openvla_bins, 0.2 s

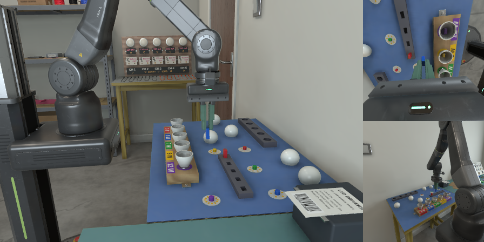R 74 12 758, 3 96 28, -100 5 -6, 8. Base. Camera 1148, -2 -96 -29

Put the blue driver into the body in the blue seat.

110 116 160 128 128 128 14 128 128 128
